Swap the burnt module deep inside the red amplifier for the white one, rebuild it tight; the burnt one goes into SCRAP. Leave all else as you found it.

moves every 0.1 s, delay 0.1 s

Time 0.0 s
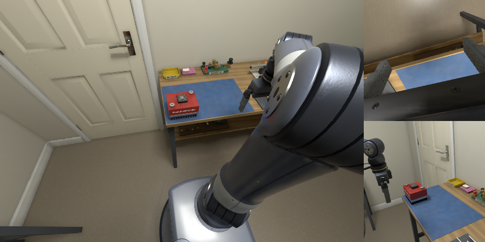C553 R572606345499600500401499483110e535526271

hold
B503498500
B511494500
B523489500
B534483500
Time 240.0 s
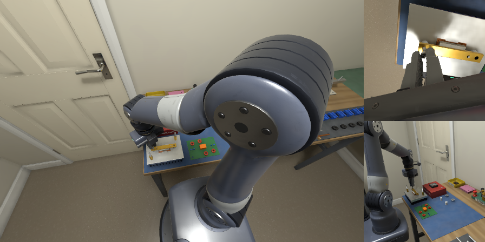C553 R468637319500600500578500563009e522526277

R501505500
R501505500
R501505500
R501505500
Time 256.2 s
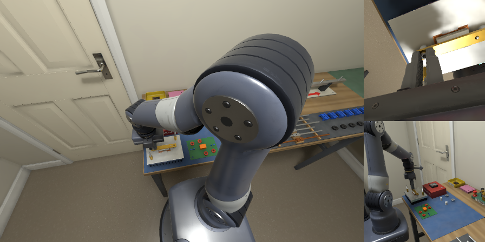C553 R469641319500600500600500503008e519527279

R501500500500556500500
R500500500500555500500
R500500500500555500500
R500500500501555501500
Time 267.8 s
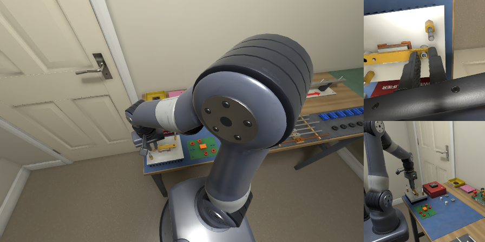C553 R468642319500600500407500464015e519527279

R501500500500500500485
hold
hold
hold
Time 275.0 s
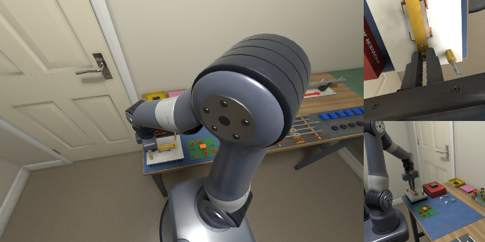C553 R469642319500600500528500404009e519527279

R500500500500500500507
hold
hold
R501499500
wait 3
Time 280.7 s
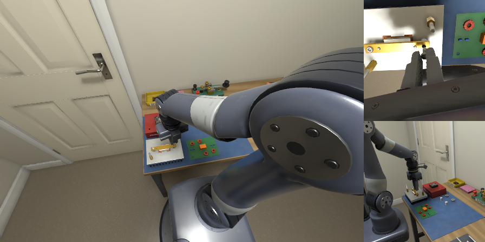C553 R491635323500600500591500542009e532525269

hold
R500500501
R499501502
R499502501
R500504500
R501505500
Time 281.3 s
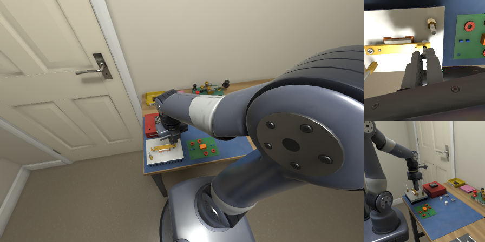C553 R491635323500600500591500542009e532525270

R501505500
R501505500
R500505500
R500506500
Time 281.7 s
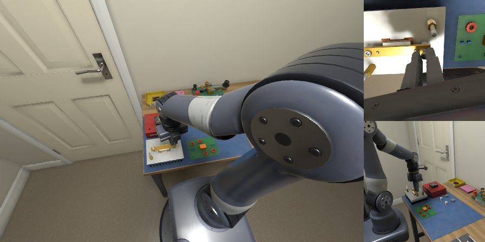C553 R491637323500600500591500542009e531525271

R501506500
R501505500
R501505500
R501505499
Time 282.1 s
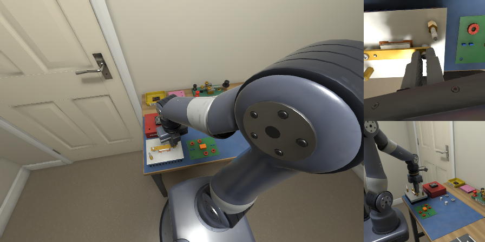C553 R491640323500600500591500542009e529525273

R500500500
hold
hold
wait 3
R501500500501523500500
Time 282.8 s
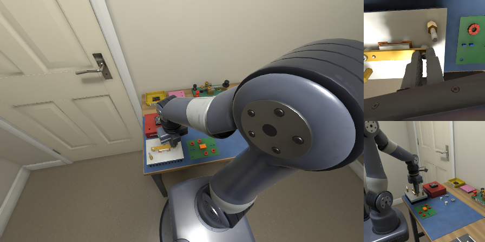C553 R491641323500600500591500542009e529525273

R501500500501546500500
R501500500500555501500
R501500500500555501500
R501500499500555500500
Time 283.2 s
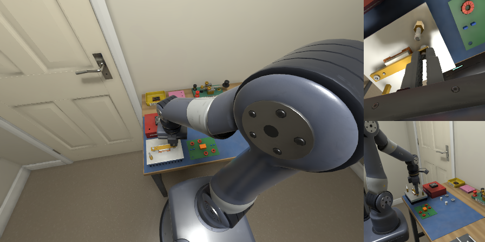C553 R491641323500600500600500499009e529525273

R501500499500556500500
R501500499500556500500
R501500499500556500500
R501500499500556500500
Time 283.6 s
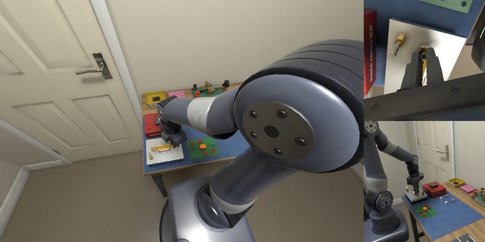C553 R491641323500600500558500419009e529525273

R501500499500556501500
R500500499501555501500
R500500498500556500500
R500500499500555500500
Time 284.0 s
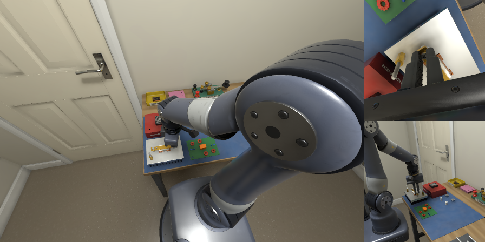C553 R491641323500600500478500402009e530525272

R500500499500555500500
R500500499500555501500
R499500499500556501500
R499500499500556500500
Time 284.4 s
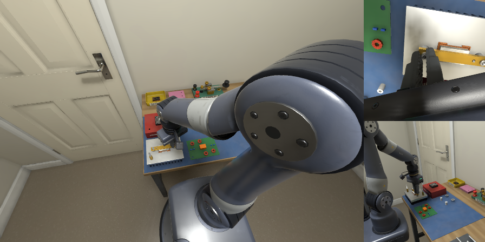C553 R491641323500600500419500441009e530525272

R499500499500556500500
R499500499500556501500
R499500500500555501500
R499500500500556501500
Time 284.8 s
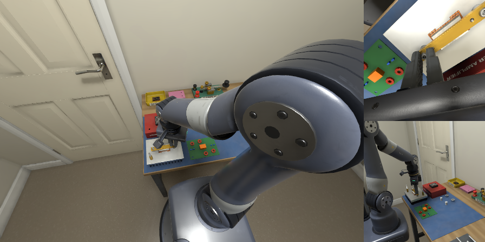C553 R491641323500600500405500531009e529525273

R499500500500556501500
R499500500501555501500
R500500501501556501500
R500500501500556501500
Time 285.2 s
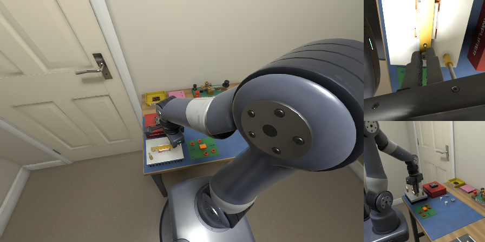C553 R491641323501600500458500591009e529525273

R500500501500557501500
R500500501501556500500
R500500501501551500510
R500500500500533500506
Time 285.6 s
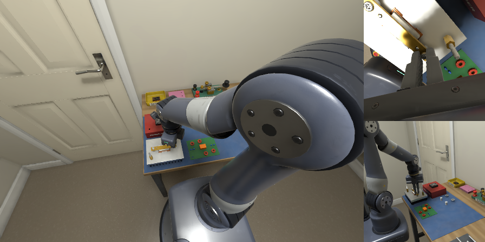C553 R491641323500600500540500592009e529525273

R501500500500512500500
R501500500
hold
hold
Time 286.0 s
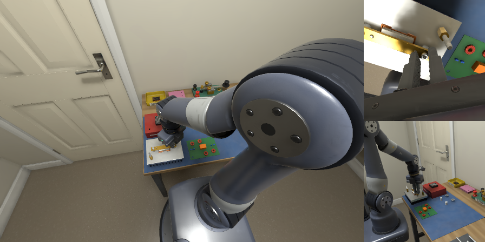C553 R491641323500600500565500576015e529525273

R501500500500477500500
R501499500500454500500
R501499499500444500500
R501500499500444500500
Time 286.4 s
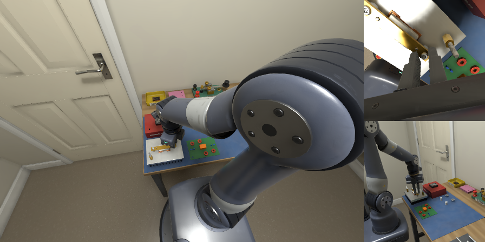C553 R491641323500600500526500596015e529525273

R501500500499444500500
R501499500499445500500
R500499500500445500500
R500500500500444500500
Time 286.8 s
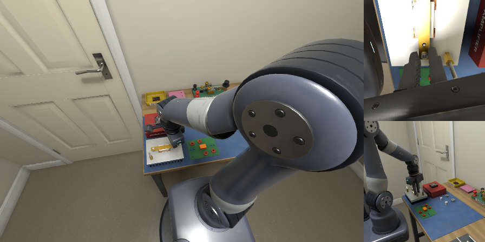C553 R491641323500600500446500584015e529525273

R501500500500444500500
R501500500500445500500
R501500500500444500500
R500500500499444500500
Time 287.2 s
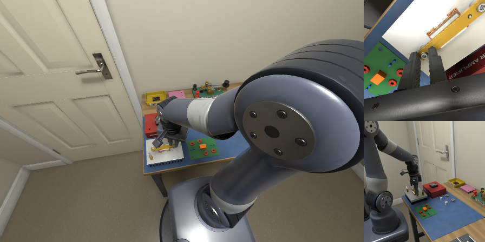C553 R491641323500600500401500516015e529525273

R500499500499445499500
R501499500500445499500
R501500500500445500500
R501500500500444500500
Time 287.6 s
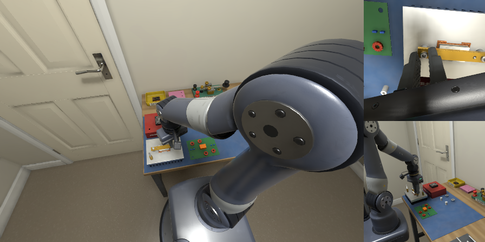C553 R491641323500600500421500438015e529525273

R500500500500444500500
R500500500500444500500
R501500500500444500500
R501499500500444500500
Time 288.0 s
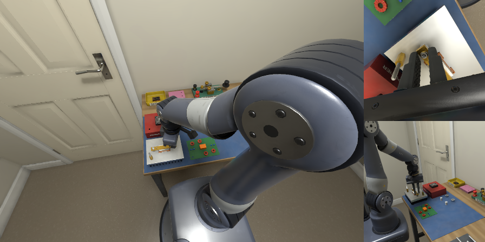C553 R491641323500600500493500400015e529525273

R501499500500445499500
R500500500500445499500
R500500500499444500500
R501500500499445500500
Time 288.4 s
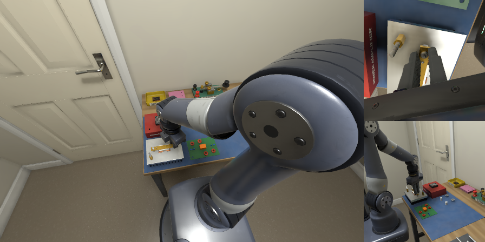C553 R491641323500600500569500428015e529525273

R501500500500444500500
R500500499500444500500
R500499500500445500500
R501499500500448500500
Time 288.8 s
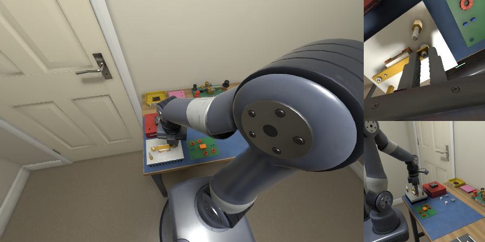C553 R491641323500600500600500503015e529525273

R501500500500467500500
hold
R500500500500498500500
R501499500500500500485
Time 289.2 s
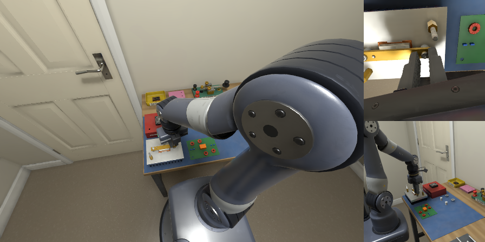C553 R491641323500600500591500541015e529525273

hold
hold
R500500500
hold
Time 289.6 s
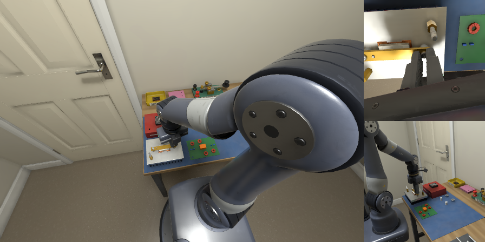C553 R491641323500600500591500541009e529525273

hold
R500500500500523501500
R500500500500546501500
R500500500500555500500
R500500500500556500500
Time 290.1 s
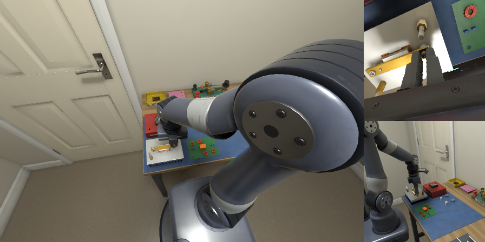C553 R491641323500600500600500499009e529525273

R500500500501555500500
R500500500501555500500
R500500500500556501500
R500500500500555501500
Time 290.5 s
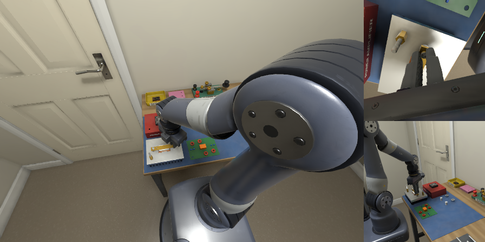C553 R491641323501600500566500425009e529525273

R500500500500555501500
R500500500500556500500
R500500499501556500500
R500500499501556500500
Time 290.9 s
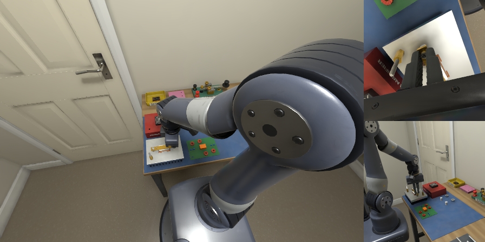C553 R491641323500600500489500401009e529525273

R500500499500555501500
R500500499500555501500
R500500499500556501500
R500500499500556501500
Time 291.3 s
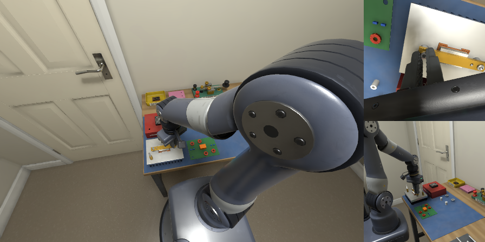C553 R491641323500600500419501441009e529525273

R500500499500556501500
R500500499500556501500
R500500499500556501500
R500500500500556501500
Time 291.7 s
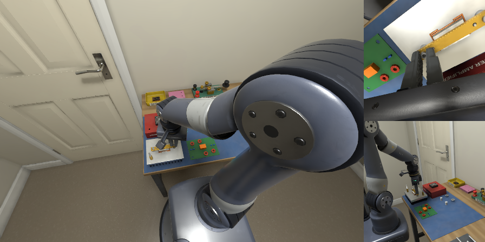C553 R491641323500600500402500521009e529525273

R500500500500555501500
R500500500500555501500
R500500500500556501500
R500500500501556501500
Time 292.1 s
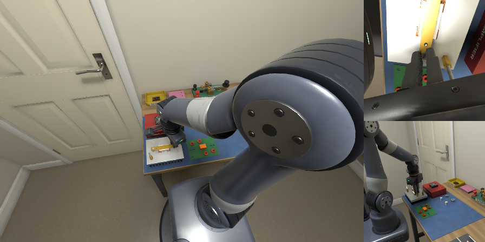C553 R491641323500600500449500586009e529525273

R500500500501556500500
R500500500500556500500
R500500500500555501500
R500500500501552501510
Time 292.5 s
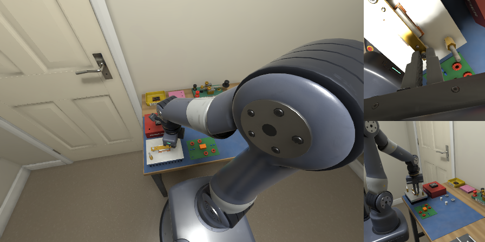C553 R491641323500600500530500595009e529525273

R500500500500533500506
R500500499500512500500
hold
R501500500
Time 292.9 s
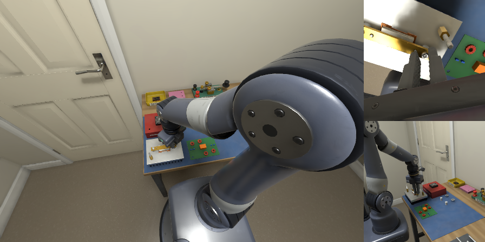C553 R491641323500600500565500576015e529525273

hold
hold
hold
R501499500500477500500
R501499500500453500500
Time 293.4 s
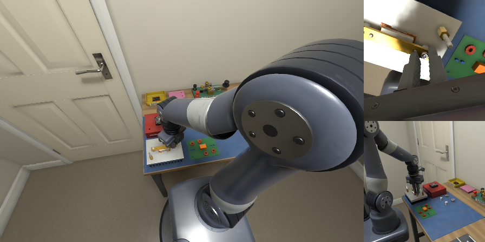C553 R491642323500600500565500576015e529525273

R500500500500445500500
R500500500500445499500
R500500500500444499500
R501500500499444500500
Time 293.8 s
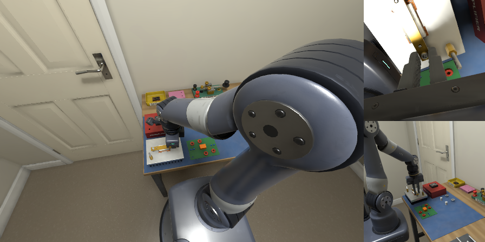C553 R491641323500600500495500600015e529525273

R501500500499444500500
R501499500500444500500
R500499500500444500500
R500500500500445500500
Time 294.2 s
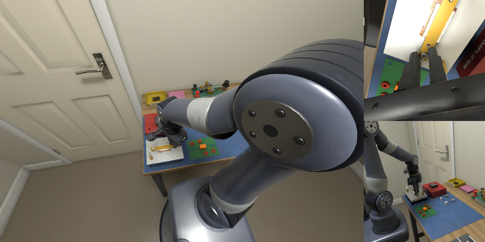C553 R491641323500600500416500554015e529525273

R501500500500445500500
R501500499500444499500
R501500500500444499500
R500500500499444500500
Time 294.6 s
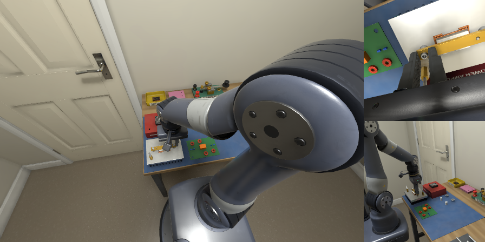C553 R491642323500600500403500475015e529525273

R501499500499445500500
R501499500500444500500
R500500500500444500500
R500500500500444500500
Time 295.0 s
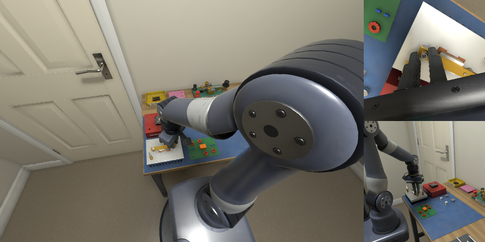C553 R491641323500600500454500411015e529525273

R500500500500445500500
R501500500500444500500
R501500500500445499500
R501499500500444499500
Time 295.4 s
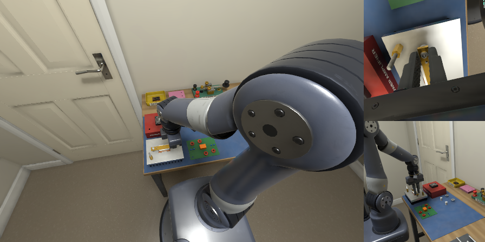C553 R491642323500600500535500406015e529525273

R500499500500444500500
R501500500500444500500
R501500500500444500500
R501500500500445500500
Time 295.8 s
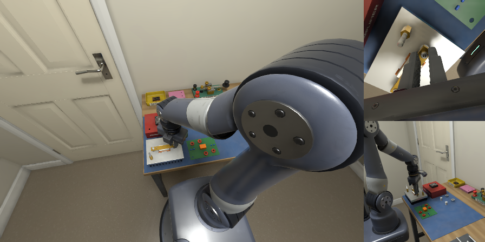C553 R491641323500600500593500463015e529525273

R500500500500444500500
R500500500500448500500
R500499500500467500500
R501499500500488500500
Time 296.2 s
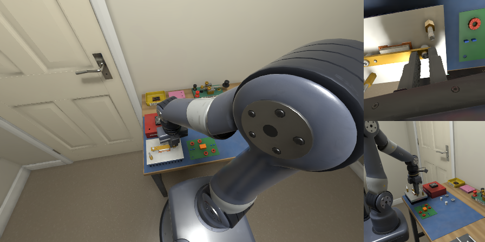C553 R491642323500600500593500538015e529525273

hold
R501500500500501500485
hold
hold
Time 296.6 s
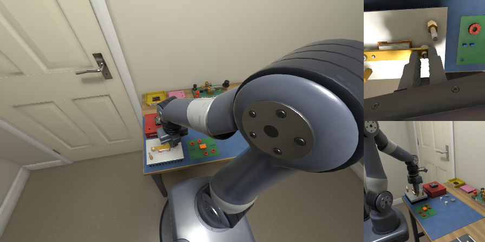C553 R491641323500600500591500541010e529525273

hold
hold
hold
R500500500500523500500
R500500500500546500500
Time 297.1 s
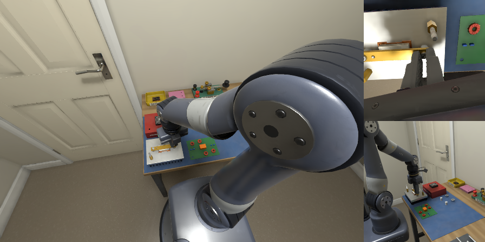C553 R491641323500600500593500537009e529525273

R501500500500554501500
R501500500500556501500
R501500500500556500500
R501500500500555500500
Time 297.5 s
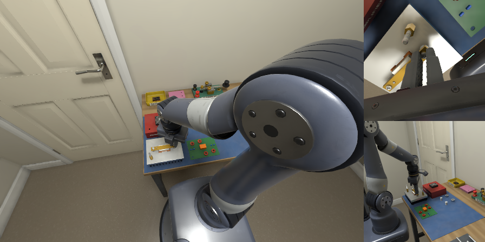C553 R491641323500600500591500458009e529525273

R500500499500556500500
R500500499500556500500
R500500499500555500500
R500500499500556501500
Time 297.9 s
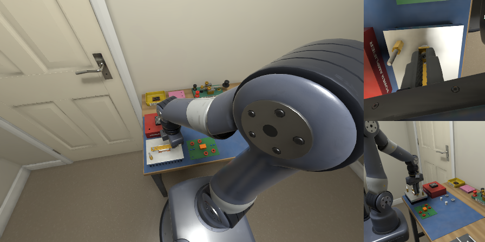C553 R491641323500600500530500405009e529525273

R500500499500556501500
R500500499500556501500
R500500499500556500500
R500500499500556500500
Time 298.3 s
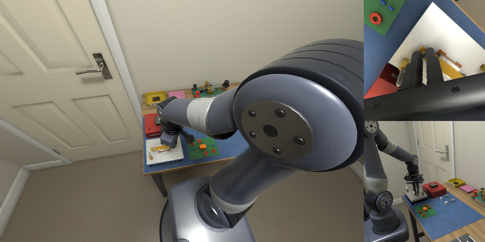C553 R491642323500600500450500413009e529525273

R500500499500556501500
R500500499500556501500
R500500499500556501500
R500500499500555500500
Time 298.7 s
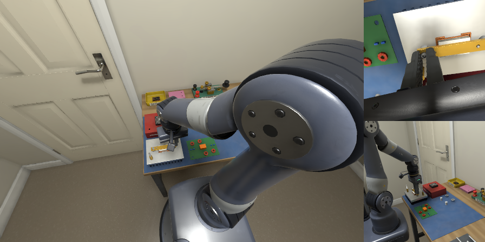C553 R491642323500600500402500479009e529525273

R500500499500556500500
R500500500500556501500
R500500500500555501500
R500500500500556501500
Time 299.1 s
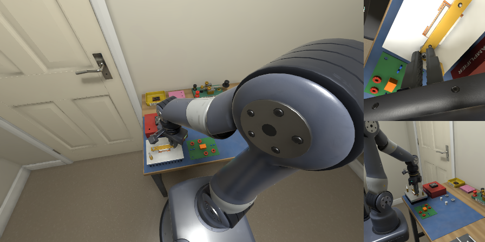C553 R491642323500600500419500559009e529525273

R500500500500555501500
R500500500501556501500
R500500500501556500500
R500500500500555500500
